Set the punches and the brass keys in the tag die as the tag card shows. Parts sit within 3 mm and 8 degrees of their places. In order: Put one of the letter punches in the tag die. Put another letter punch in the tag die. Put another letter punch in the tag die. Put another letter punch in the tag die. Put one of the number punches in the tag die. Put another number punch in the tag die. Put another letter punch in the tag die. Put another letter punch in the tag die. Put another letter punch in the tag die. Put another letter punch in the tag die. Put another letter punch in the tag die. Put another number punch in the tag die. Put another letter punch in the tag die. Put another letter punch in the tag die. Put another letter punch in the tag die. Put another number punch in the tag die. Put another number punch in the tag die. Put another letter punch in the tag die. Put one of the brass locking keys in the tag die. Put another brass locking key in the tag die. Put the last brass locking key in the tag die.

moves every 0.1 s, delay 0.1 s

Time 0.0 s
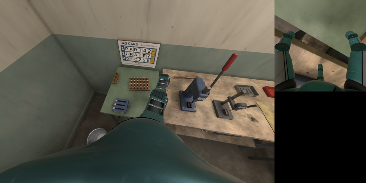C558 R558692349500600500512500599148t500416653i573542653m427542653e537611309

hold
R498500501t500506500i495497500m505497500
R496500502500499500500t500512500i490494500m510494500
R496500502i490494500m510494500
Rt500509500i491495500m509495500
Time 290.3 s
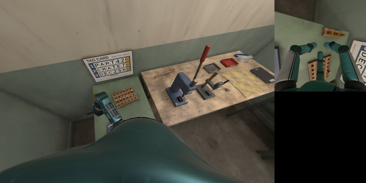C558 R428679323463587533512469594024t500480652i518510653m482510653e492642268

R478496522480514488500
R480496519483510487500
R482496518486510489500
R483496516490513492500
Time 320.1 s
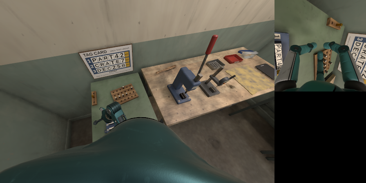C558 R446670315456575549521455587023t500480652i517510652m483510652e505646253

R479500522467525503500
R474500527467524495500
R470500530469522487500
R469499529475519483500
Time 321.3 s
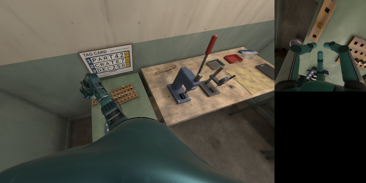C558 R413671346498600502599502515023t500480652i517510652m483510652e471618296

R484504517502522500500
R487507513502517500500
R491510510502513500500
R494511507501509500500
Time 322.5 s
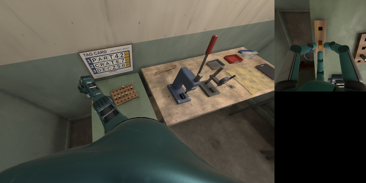C558 R405677354499600504598502478023t500480652i517510652m483510652e465610298

R501509501t500503500i498499500m502499500
R500506501t500505500i497498500m504498500
R500504500
Rt500505500i496498500m504498500
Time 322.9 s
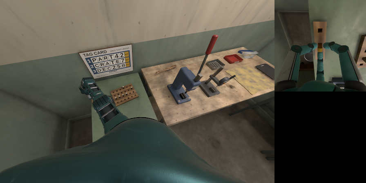C558 R405681355498600505597503478018t500483652i515509652m485509652e465609299

R500501500t500505500i496498500m504497500
Rt500501500i499500500m501499500
Rt500503498i496498498m505497497
Rt500507496i491495495m509495494
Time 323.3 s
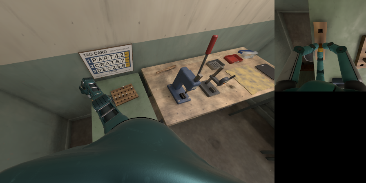C558 R405681355498600505598503478014t500485653i514508653m486508653e465609299

Rt500509495i489494494m511494493
R500500500t500508496m510494494
R500495500i491495495m509495495
R500488500t500506497m508495496
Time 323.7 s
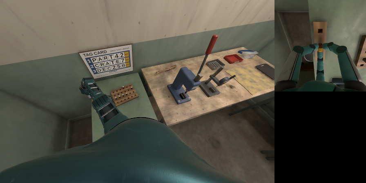C558 R405681355498600505598503478012t500486652i513508652m488507652e465609299

R500480500i492495496
R501473499500499500500m507496496
R505469494500491500500
R511470489500480500500i493496496
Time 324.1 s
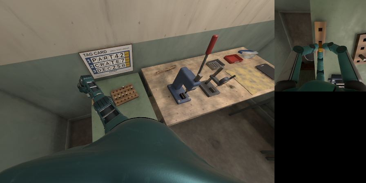C558 R405672354498600505598503480013t500486652i513508652m488507652e467613297

R517480483499469500500
R522492479499461500500
R523498477499456500500
R523500476499456500500
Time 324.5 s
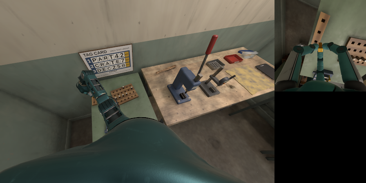C558 R413665347495600504596503529013t500486652i513508652m488507652e472617297

R523500476500457500500
R522500476502461502500
R520500479507473508500
R519501481512485514500
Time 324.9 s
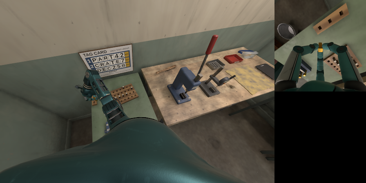C558 R423664336490599504563503578013t500486652i513508652m488507652e478623293

R518501482515492517500
R520501480519489516500
R522501476527483514500
R523501474532478509500
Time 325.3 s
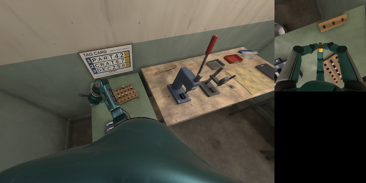C558 R429665330467592522550497586013t500486652i513508652m488507652e489636280

R520501477535476501500
R516500482534475494500
R513501484533474489500
R512501487531474485500m507497497
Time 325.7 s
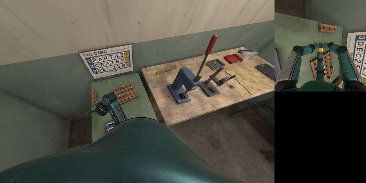C557 R438664320449570551514448584013t500486652i513508652m488507652e503646255

R511500488529473482500
R511500489527472480500
R512500491525473478500
R513500492523473476500
